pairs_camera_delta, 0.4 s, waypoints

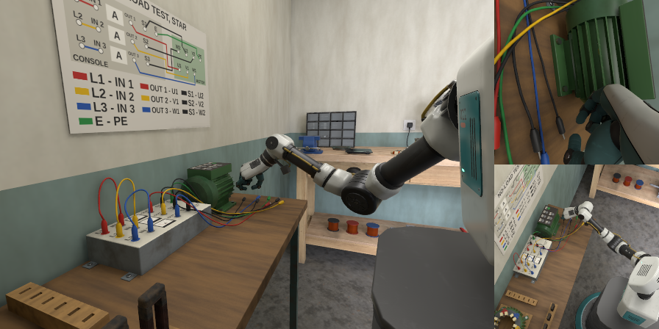R 6 99 958, -11 77 62, -97 6 -25, 7, tips 17 31 106, 18 63 108, 6 44 75, -10 40 66, -21 39 60. Base. Camera 306, -2 -99 -17

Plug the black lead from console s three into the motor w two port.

position x=-10 y=+15 z=+7 rotation rx=-0.2 ry=-2.7 rz=-0.5 grip=+1 thumb thumb_x=+0 thumb_y=+0 thumb_z=+0 index index_x=+0 index_y=+0 index_z=+0 middle middle_x=+0 middle_y=+0 middle_z=+0 ring ring_x=+0 ring_y=+0 ring_z=+0 little little_x=+0 little_y=+0 little_z=-1 | base forward=+0 left=+0 turn_left=+0.0
